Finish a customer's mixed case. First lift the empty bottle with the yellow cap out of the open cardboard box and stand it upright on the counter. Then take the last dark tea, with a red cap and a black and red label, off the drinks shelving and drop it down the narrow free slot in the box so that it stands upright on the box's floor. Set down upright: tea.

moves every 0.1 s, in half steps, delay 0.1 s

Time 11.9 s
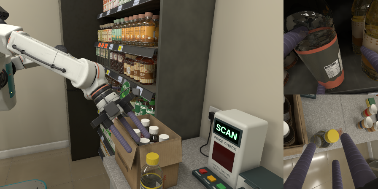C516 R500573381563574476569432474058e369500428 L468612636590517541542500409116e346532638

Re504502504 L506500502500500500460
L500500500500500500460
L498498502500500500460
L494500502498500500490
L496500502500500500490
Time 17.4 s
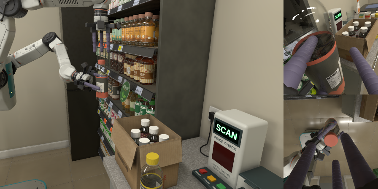C516 R451518503500600500593500464058e353468489 L456560497589518457457500410074e349509599

hold
hold
hold
R494498500
hold
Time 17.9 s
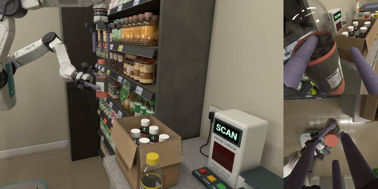C516 R451518503500600500593500464058e353468489 L456560497589518457456500410074e349509599

hold
hold
R496518502
R496538500
R496550500
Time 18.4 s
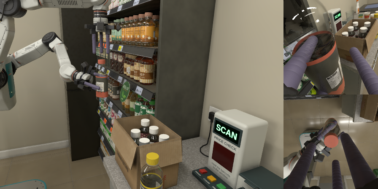C516 R450521503500600500593500464058e353468489 L456560497589518457456500410074e349509599

R496552500
R496544500
R496532502502500500460
R496518502500500500460
R496506502500500498460
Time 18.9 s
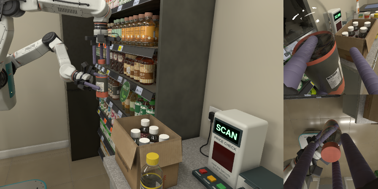C516 R451533503500600500593500464058e353467487 L456560497589518457456500410074e349509599

R496500502500500498460
R496498502500500500464
hold
hold
hold
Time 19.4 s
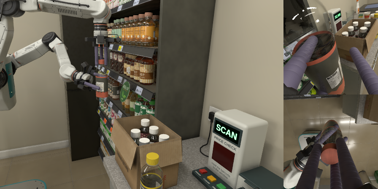C516 R451534503500600500593500464035e352467487 L456560497589518457457500410074e349509599

hold
hold
hold
hold
hold
R496498502
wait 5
L496498500500500500540
L496498500500500500540
L496498500500500500540
L496498502500500500540
hold
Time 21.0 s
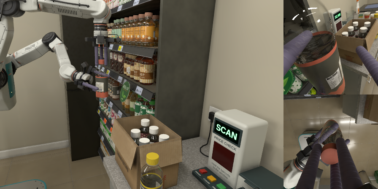C516 R450534503500600500593500464035e352467487 L456560497589518457457500410112e349509599

hold
L494496502
L478496510
L456498519
L435498529
R498496498 L423498534e481482546
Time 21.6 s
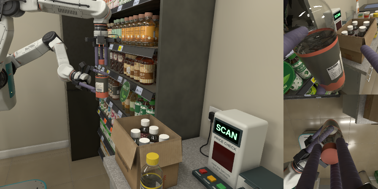C516 R451534503500600500593500464035e352467487 L451560499589518457457500410116e348508603

R508496478500500498500 L421498534e479480544
R523498454 L427498530e481484540
R537500431498500496500 L446500523e485490530
R548500415 L464502513e492494518
R550498411498500496500 L482498508e498500508
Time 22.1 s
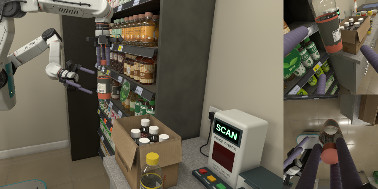C516 R456534494501600500593499464035e356469483 L432560507589518457457500410116e342503614

R550498411498500494500 Le500502502
R548498409498500494500
R548496409498500494500 L496498502
R550496409498500494500
R550498411498500494500e559548473
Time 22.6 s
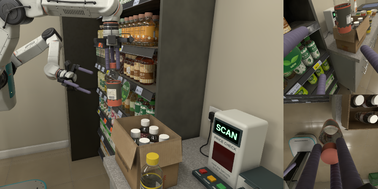C516 R471534468505600499593495465035e369477473 L431560508589518457457500410116e341502616

R548500415498500494500e560554477
R544498423
R531498441498500496500
R519498460498500496500
R504494482
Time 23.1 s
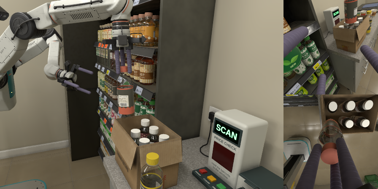C516 R484534446508600498593492465035e383491465 L431560508589518457457500410116e341502616

hold
R494496504
hold
hold
hold
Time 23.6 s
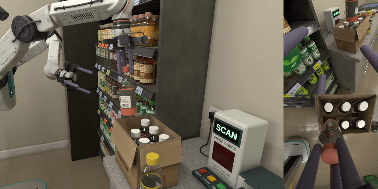C516 R485534444510600498593490465035e385493465 L430560508589518457457500410116e341502616

hold
hold
R500512504500500500500
R504528504500500502500
R506540500
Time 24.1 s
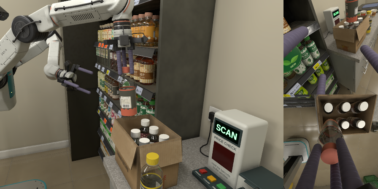C516 R486535444509600498593490465035e385494464 L430560508589518457457500410116e341502616

R504546498502500504500
R502554498502500504500
R502564500502500504500
R502578500502500504500
R504588500502500506500e526536501
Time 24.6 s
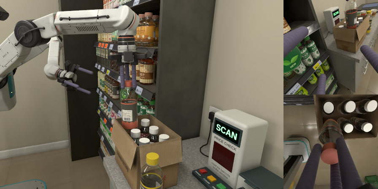C516 R488550443505600499593495465035e388498463 L431560508589518457457500410116e341502616

R506592498502500506500e530542501
R506594498500500504500e524542485
R500584500500500502500
R494570500
R494552502
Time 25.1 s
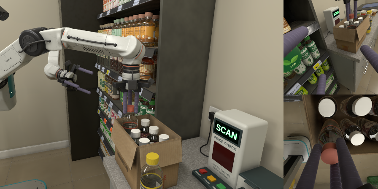C516 R491576443499600500594500465035e393506460 L431561508589518457457500410116e341502616

R494536502
R496528502
R496524502
R496514502
hold
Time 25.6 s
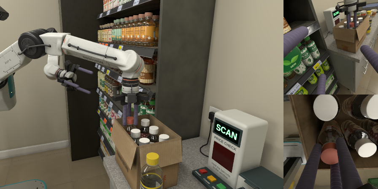C516 R490587443500600500594500465035e393507458 L431560508589518457457500410116e341502616

hold
hold
R496504500500500500517
hold
hold
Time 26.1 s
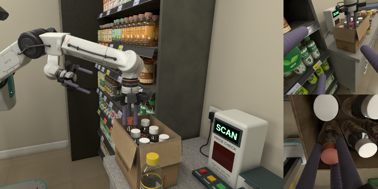C516 R490588443500600500594500465041e393507458 L431560508589518457457500410116e341502616

hold
R496482502
R494458502
R490432502500500500514
R480412506
